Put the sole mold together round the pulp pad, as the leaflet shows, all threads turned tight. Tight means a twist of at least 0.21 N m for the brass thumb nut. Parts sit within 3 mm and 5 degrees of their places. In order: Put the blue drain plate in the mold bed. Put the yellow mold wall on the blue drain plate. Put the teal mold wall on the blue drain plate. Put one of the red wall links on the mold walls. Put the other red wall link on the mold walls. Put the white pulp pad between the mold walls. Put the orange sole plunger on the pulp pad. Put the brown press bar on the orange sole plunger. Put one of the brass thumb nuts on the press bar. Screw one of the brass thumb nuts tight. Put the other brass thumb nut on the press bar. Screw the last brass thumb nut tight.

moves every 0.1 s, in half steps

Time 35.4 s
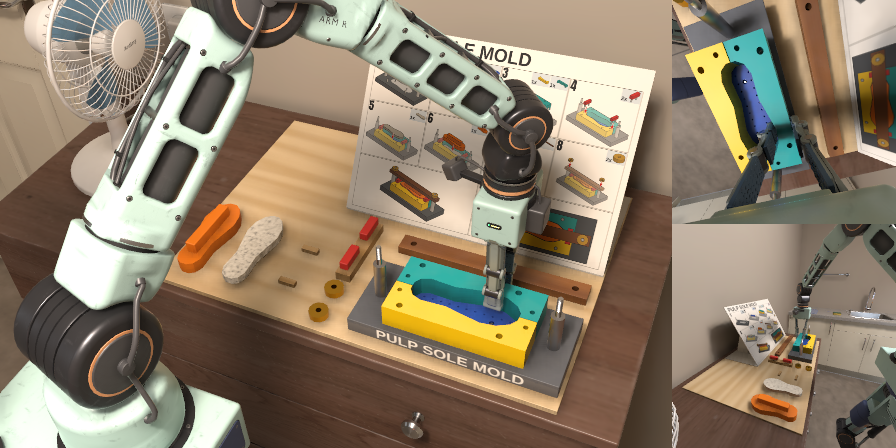C542 R541705442499600500548501588029e474582424

hold
hold
hold
hold
R500496500
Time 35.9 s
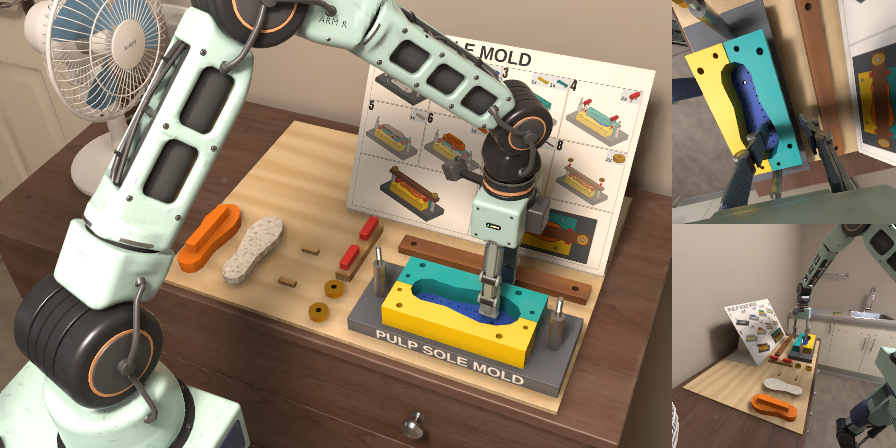C542 R541705442499600500548501588055e474582424

R500484500
R500466500
R496448499
R482436501
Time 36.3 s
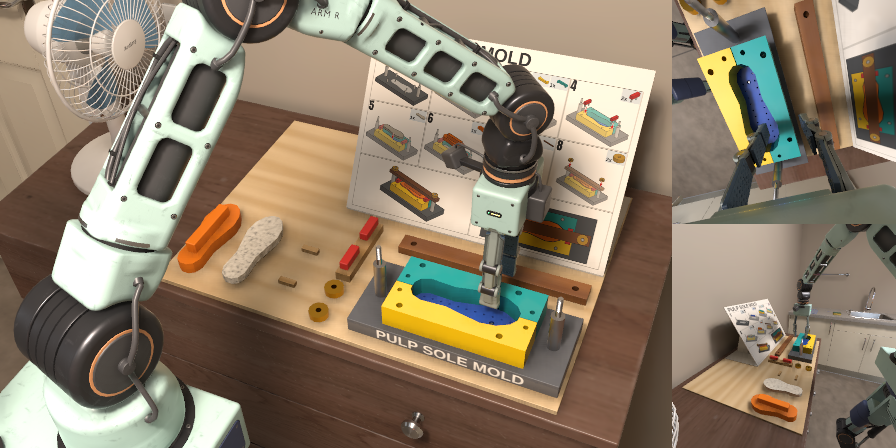C542 R541698442499600500548501588055e471579422

R454432504500498500500
R426436509
R409448514
R402460521500498502500
